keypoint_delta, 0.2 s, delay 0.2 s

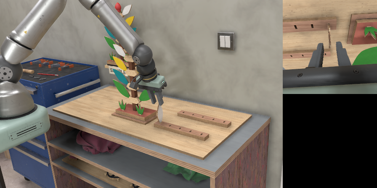R 28 462 1203, 20 94 27, -79 -1 62, 25. Base. Camera 593, -3 33 94, 100 8 0

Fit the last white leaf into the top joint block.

R510549515501500497503500500 B500500500
